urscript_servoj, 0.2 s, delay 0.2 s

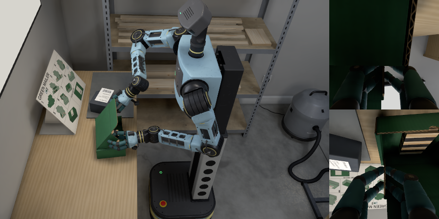R joints 66 37 -103 125 14 -81 7, 442 -68 145, 68 6 -73, -7 100 2, 0, tips 19 -5 131, 19 8 131, -19 7 130, -19 -6 130. L joints -28 4 -27 105 -106 -35 14, 439 135 109, 99 14 -10, -14 99 -2, 0, tips 19 6 131, 19 -8 130, -19 -8 130, -19 6 131. Torso joints 786. Base. Camera 320 1122 1324, -10 -70 -70, -100 7 6
servoj([1.1499, 0.6517, -1.7921, 2.1874, 0.2461, -1.4167, 0.1226]) # right
rq_move(255) # right
set_thumb([0.019, -0.005, 0.131]) # right
set_index([0.019, 0.008, 0.131]) # right
set_middle([-0.019, 0.007, 0.130]) # right
set_ring([-0.019, -0.006, 0.130]) # right
servoj([-0.4861, 0.0762, -0.4655, 1.8319, -1.8524, -0.6191, 0.2440]) # left
rq_move(255) # left
set_thumb([0.019, 0.006, 0.131]) # left
set_index([0.019, -0.008, 0.130]) # left
set_middle([-0.019, -0.008, 0.130]) # left
set_ring([-0.019, 0.006, 0.131]) # left
set_torso([0.786])
set_base([0.000, 0.000, 0.0000])

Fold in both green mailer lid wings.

servoj([1.1186, 0.6559, -1.8549, 2.1961, 0.0906, -1.4180, 0.1516]) # right
set_thumb([0.019, 0.010, 0.123]) # right
set_index([0.019, -0.014, 0.118]) # right
set_middle([-0.019, -0.013, 0.119]) # right
set_ring([-0.019, 0.013, 0.119]) # right
servoj([-0.4385, 0.1664, -0.5199, 1.7552, -1.9673, -0.7039, 0.4127]) # left
set_thumb([0.019, -0.008, 0.123]) # left
set_index([0.019, 0.012, 0.120]) # left
set_middle([-0.019, 0.013, 0.119]) # left
set_ring([-0.019, -0.015, 0.119]) # left
set_base([0.000, 0.000, 0.0001])
